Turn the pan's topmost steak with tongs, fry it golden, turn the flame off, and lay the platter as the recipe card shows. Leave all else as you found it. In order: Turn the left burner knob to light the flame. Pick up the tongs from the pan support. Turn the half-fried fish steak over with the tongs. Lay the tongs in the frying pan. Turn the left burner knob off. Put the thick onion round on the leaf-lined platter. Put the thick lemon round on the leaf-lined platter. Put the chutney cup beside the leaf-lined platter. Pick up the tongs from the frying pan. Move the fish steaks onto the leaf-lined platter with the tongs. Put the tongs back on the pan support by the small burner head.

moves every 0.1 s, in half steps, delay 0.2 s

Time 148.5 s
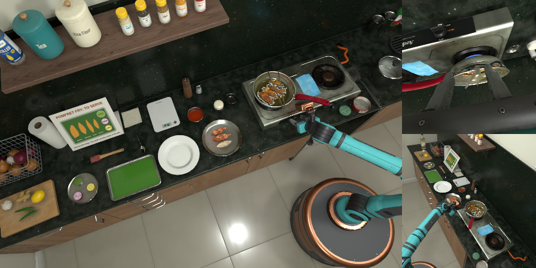C567 R613820405477571566406501466050

hold
hold
hold
hold
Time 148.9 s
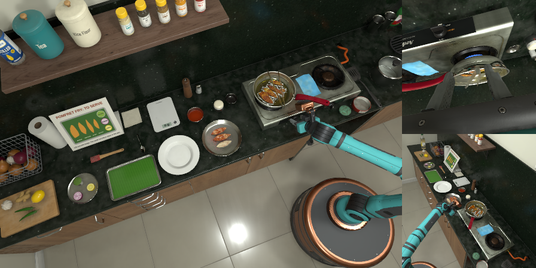C567 R613820405477571566406501466050

hold
hold
hold
hold
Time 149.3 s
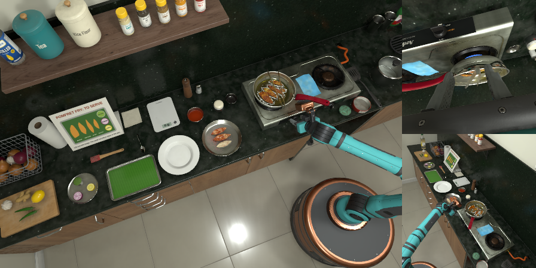C567 R613820405477571566406501466050

hold
hold
hold
hold
